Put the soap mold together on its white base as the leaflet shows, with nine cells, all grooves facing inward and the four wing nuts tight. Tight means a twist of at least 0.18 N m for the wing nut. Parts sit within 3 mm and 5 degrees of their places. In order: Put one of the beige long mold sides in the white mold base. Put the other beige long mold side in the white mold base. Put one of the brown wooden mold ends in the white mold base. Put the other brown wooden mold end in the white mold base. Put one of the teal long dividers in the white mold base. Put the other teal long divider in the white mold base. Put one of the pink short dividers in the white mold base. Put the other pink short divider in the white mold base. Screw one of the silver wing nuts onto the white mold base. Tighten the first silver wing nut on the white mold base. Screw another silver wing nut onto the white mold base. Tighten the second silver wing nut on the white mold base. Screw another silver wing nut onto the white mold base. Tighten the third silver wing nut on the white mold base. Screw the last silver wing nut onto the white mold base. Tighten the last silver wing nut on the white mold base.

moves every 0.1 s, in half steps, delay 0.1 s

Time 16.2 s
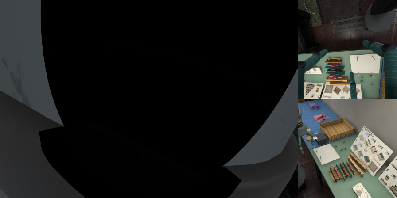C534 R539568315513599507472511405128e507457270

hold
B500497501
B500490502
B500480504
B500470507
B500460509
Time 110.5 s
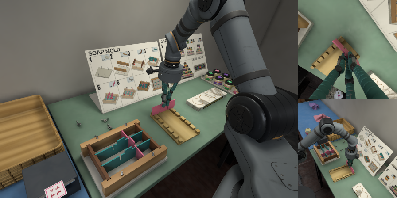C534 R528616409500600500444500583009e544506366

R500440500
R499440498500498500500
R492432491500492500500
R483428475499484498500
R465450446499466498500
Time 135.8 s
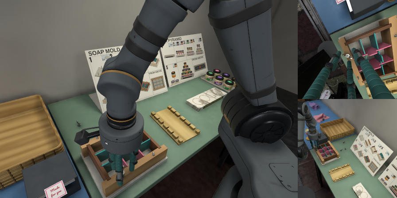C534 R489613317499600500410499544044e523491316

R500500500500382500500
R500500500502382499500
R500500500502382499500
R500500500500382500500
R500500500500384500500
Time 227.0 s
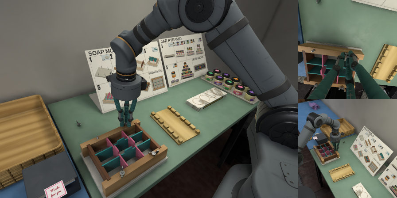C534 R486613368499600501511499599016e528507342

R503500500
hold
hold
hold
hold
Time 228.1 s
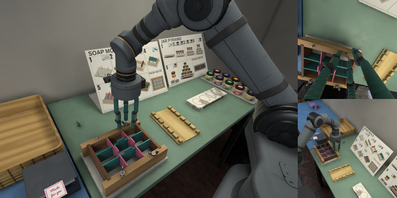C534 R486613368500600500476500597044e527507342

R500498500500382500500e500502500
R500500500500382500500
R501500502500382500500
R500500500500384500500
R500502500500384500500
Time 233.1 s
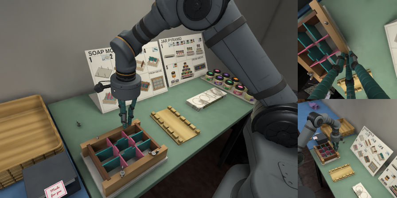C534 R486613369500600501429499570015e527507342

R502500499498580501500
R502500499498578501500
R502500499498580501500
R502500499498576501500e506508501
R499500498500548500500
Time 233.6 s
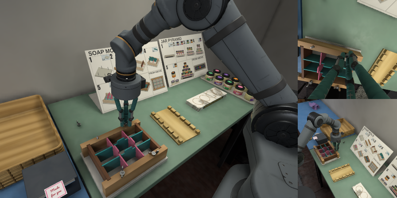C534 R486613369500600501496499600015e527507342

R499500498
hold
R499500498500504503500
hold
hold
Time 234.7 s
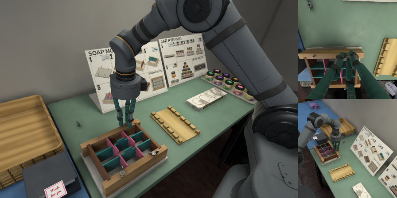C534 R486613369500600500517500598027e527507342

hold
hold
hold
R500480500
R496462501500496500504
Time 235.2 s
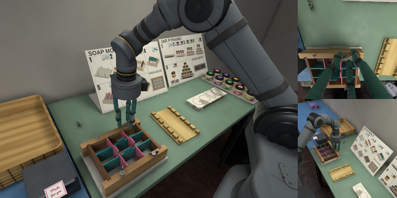C534 R486613369499600500517500599036e528507342

R479454506500474500500
R459460510500446500500
R437476514500416500500
R423494518502398499500
R417502521502390499500
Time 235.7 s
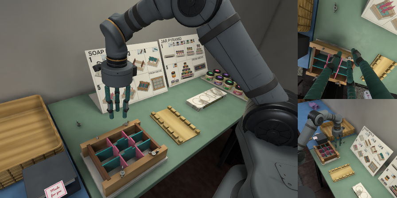C534 R476603371499600500470500596040e524505343

R415502522500386500500
R417500521500386500500
R417500521501386502500
R417502521501388502500
R419502521501388502500
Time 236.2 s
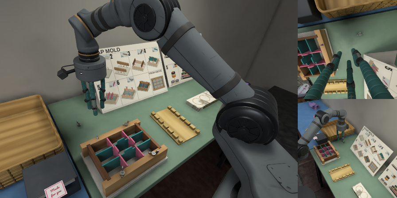C534 R454603377500600499402500522040e504515347

R421504520501388502500
R425510519501392502500
R440530515501418502500
R460554511503450500500
R482570509504478502500
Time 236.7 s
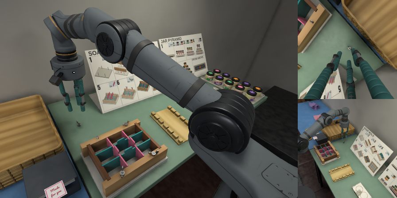C534 R434610381501600499424500435039e482533348

R494574505
R500558503501500502500e503530507
R500538503e505526506
R500520503
R501512502
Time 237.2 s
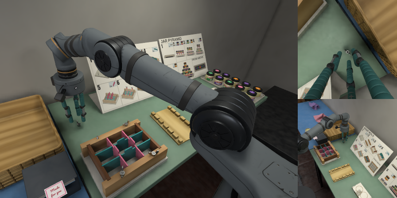C534 R434623382500600500425500433040e481540349

R500506500
hold
hold
hold
hold
R500504500500490500500
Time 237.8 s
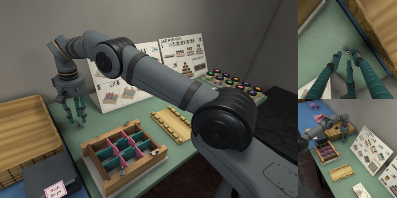C534 R434624382500600500425500433039e482541349

R500510500500484500500
R500520500500488500500
R500526500
R500526500
R500520500
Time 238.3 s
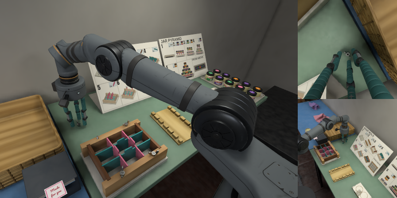C534 R434628382500600500431500428040e482543349

hold
R500502500
hold
R500500500500500500460
hold
hold
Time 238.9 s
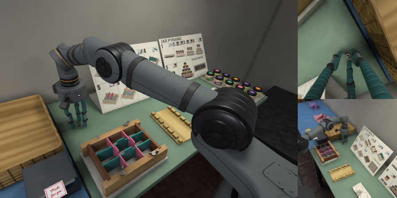C534 R434630382500600500431500428038e481544349

hold
hold
hold
hold
hold
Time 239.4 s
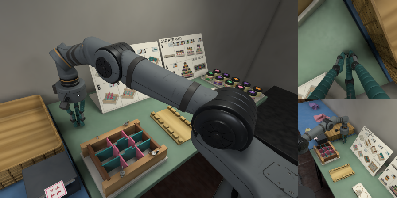C534 R434630382500600500431500428016e481544349

hold
hold
R500486500
R500470500
R500454500
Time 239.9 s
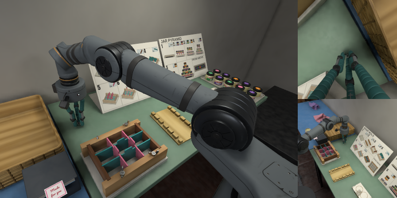C534 R434628382500600500431500428015e481544349

R500442500
R500424500
R502410496499498498500
R511412488499486498500
R520426477499468498500
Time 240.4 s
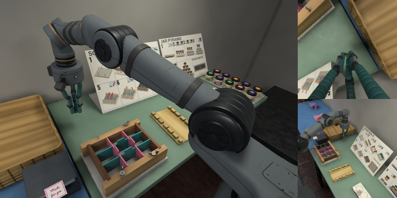C534 R434609382499600500432500426015e482533348

R531450468499432498500e537442486
R537474460499400498500e546448484
R543492455499386498500
R547498450499384498500
R547498447499384498500
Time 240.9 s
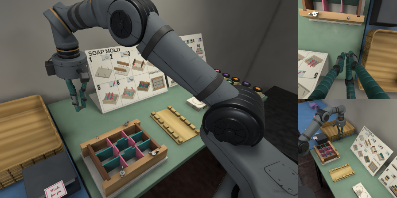C534 R443600372500600501504501400015e492518344

R547498447499384498500
R548500448499386498500
R548500448499384498500
R548500448499384498500e541474477
R545500451497388497500e541478477
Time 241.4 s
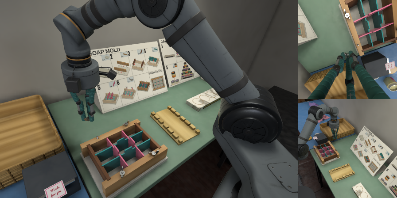C534 R455600358499600501590501456015e505506336

R537502460499406498500
R526504472499430498500
R515510483499460498500
R507514492499486498500
R503514497
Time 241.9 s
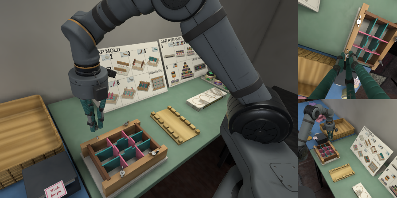C534 R463601350500600500598500520015e513501332

R500510500500500500500
R500506500
R500506500
hold
hold
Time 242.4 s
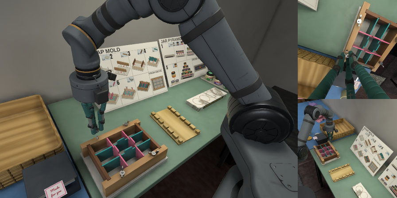C534 R463604350500600500598500521015e512502332

hold
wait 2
R498512501
R497522503
R497524503
R497522503
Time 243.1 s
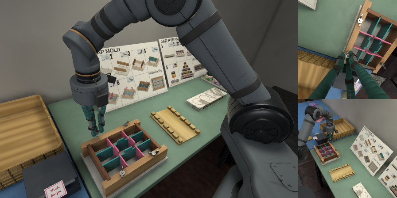C534 R463607350500600500598500521015e511504332

R498518501
R500514500
R500512500
R500510500
R500506500
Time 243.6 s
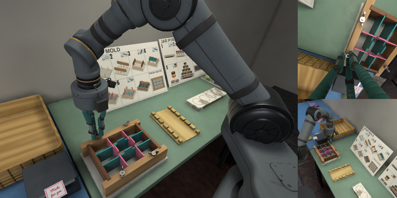C534 R462611350500600500598500520015e509506333

hold
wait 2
R500502500
R500506500
R500508500
R498506501500508500500
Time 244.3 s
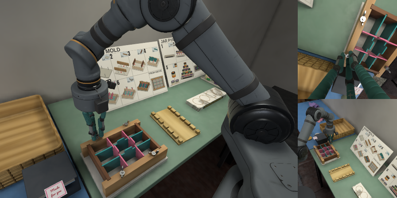C534 R462612350500600500598500520015e509507333

R501504502500546500500
R501504502500588500500
R501504502500608500500e504508502
R501504502501612502500
R501504502501614502500
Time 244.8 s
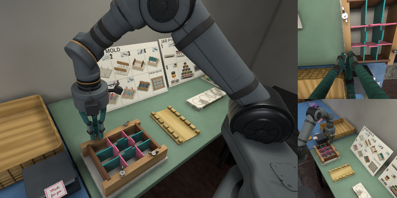C534 R463612350500600500595500468015e509507334

R501504502500614500500
R500504500500612500500
R500504500500612500500
R500504500501614502500
R500504500501614502500e504508499
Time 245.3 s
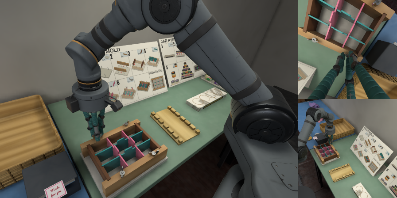C534 R463612350500600500520500402015e509507334

R500504500500614500500
R500504500500616500500
R500502500500614500500
R500502500501614502500
R500502500500614500500e503508500
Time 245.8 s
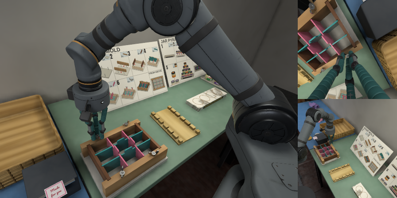C534 R463612350500600500425500434015e510508333

R498502501500614500500
R498502501502612499500
R498502501502612499500
R498502501500614500500
R498502501500612500500e503510500
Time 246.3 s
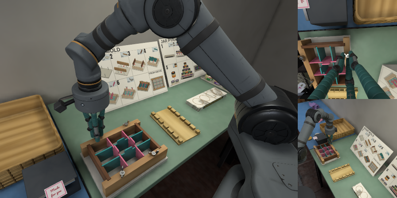C534 R463612349500600500405500532015e511509333

R498502501502612499500
R498502501500612500500
R498502501500612500500
R498502501500604500528
R500502503500566500500
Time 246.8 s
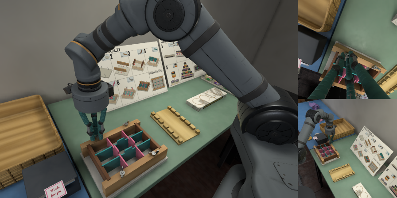C534 R462612349500600500489500599015e511510333

R501502502500526500500
R500500500
hold
hold
hold
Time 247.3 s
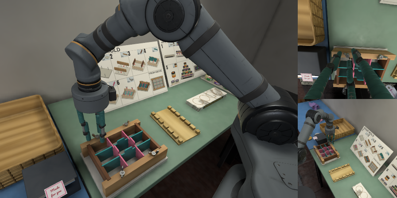C534 R462613350499600500510500600044e511510333

hold
R500500500500450500500
R502498499500402500500
R502498499500384500500e504496499
R500500500500384500500
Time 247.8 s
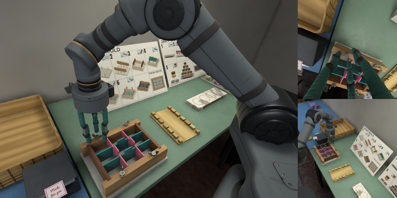C534 R463612349499600500465500594044e511510333

R501500502500382500500
R501500502500384500500
R500500500500382500500
R502500499500382500500
R501500502502382499500e502502499
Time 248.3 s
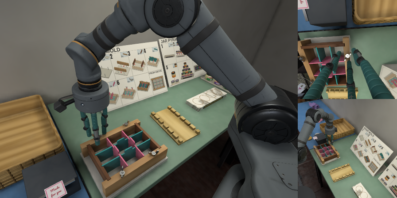C534 R463612350499600500401499512044e511509333

R501500502502382499500
R501500502500382500500
R500500500500384500500
R500500500500384500500
R500500500500384500500
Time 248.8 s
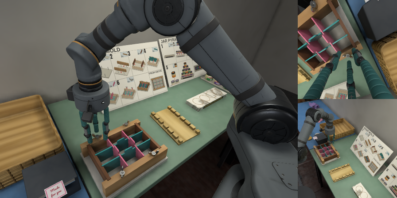C534 R463612350499600500444500417044e511508333

R501500502500382497500
R500500503502382499500
R498500501500382500500e501506502
R500500500500382500500
R500500500500384500500
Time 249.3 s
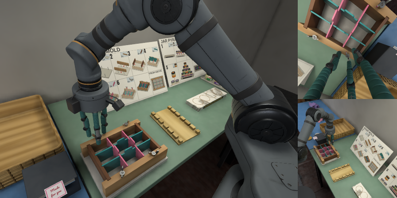C534 R463612350499600500548501412044e510507333

R498502501502384499500
R498502501502382499500
R500500500500382500500
R501498502500382500500
R500500500500390500460
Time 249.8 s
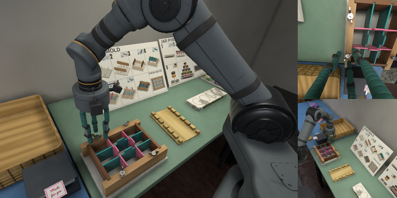C534 R463612350499600500600501502044e510507334

R497500500500432500460
R500500500502476499460
R500500500502498499460
R499500498500500500500
R500500500
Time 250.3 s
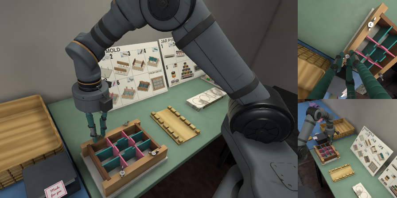C534 R463612350500600500591500542020e509506333

hold
hold
hold
hold
hold
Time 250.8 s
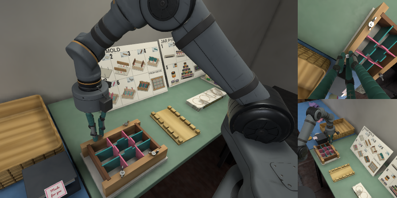C534 R462612350499600500591501542015e509506334

hold
R503500500500548500500e503504500
R503500500500598500500
R503500500500618500500
R502500499500616500500e502502499
R502500499500618500500
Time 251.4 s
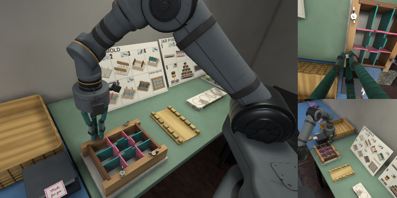C534 R463612350499600500599501487015e510506334

R502500499499618498500
R500500497499618498500e500508500
R500500497500616500500
R500500497500618500500
R497500497498618501500
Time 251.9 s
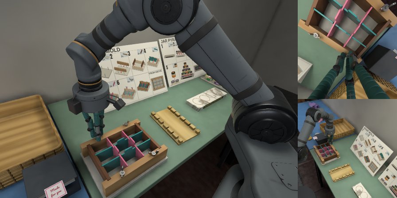C534 R463612350499600501534501406015e510507333

R497500497498618501500
R497500497498616501500
R496500498498618501500e501510502
R496500498498618501500
R496500501498616501500
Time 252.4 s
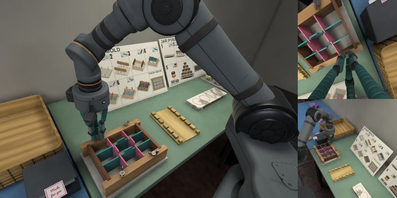C534 R463613350500600501432501427015e510508333

R496500501498618501500
R496500501500618503500
R496500501501618502500
R497500503501618502500
R497500503500618503500e507512502
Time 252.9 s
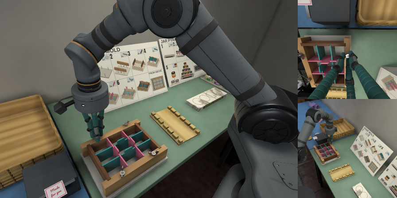C534 R463613349500600500404500526015e510509333

R498500504500618503500
R498500504501616502500
R498500504501618502500
R501500504501610502528
R501500504501568502500
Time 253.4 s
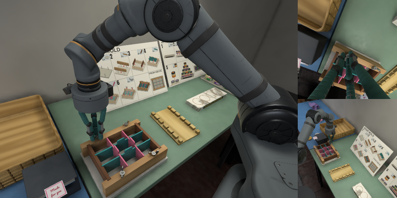C534 R462613350500600500479500598015e511511333

R501500502500524500500
hold
R500500500
hold
hold
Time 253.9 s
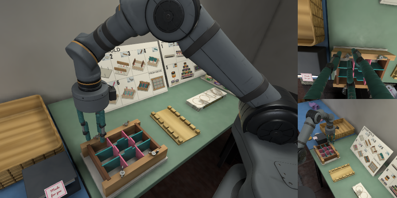C534 R462613350499600500510500600044e512511333

hold
R502500499500452500500
R500500497500404500500
R499500498500384500500
R500500500502384499500
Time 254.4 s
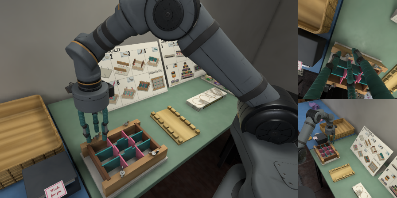C534 R462613350499600500465500594044e511510333

R500500500500382500500e500502500
R500500500500382500500
R502500499500384500500
R500498500500382500500
R500500500500382500500
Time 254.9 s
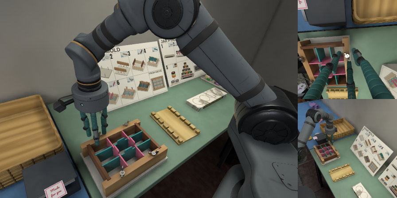C534 R462612350500600500400500501044e511509333

R500500500500384500500
R502500499500384500500
R500500500500382500500
R500500500500382500500e498500501
R500500500502382499500
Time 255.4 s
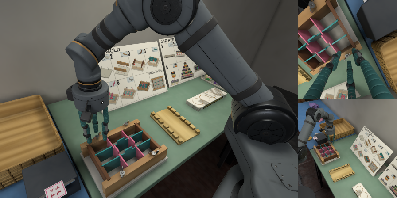C534 R463612350499600500444500417044e510508333

R503500500502382499500
R500500500500384500500
R500500500500384500500e501506502
R500500500500384500500
R502500499500382500500
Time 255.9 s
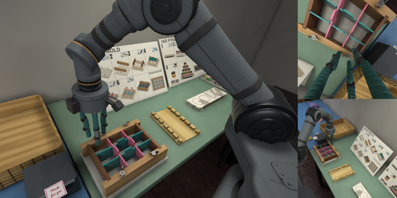C534 R463612350499600500556501417044e510508333

R500500500502382499500
R500500500502382499500
R500500500500384500500
R501500502500384500500
R501500502500392500460
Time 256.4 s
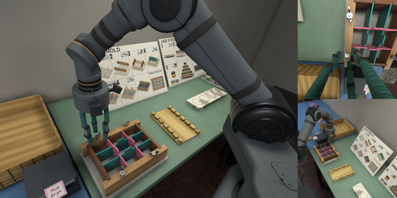C534 R463612350499600500600501501044e510506333

R500500500502430499460
R500500500502474499460
R502500499500496500462
hold
R500500503500502500500
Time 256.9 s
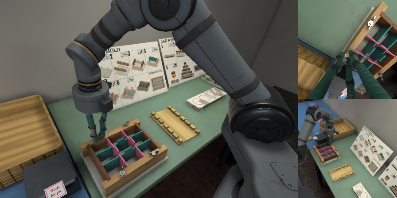C534 R463612350499600500591501542017e509506333

hold
hold
hold
hold
hold
